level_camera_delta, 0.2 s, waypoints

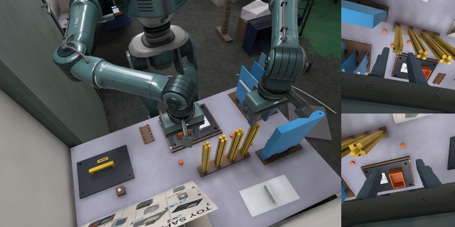R -14 544 296, 0 100 0, -94 0 -35, 66. L 206 513 327, 0 100 0, -93 0 -36, 34. Base. Camera 768, -8 81 58, 100 10 0

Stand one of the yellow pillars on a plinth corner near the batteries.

R499500500500500500500 L500508500500501500500 B500500500
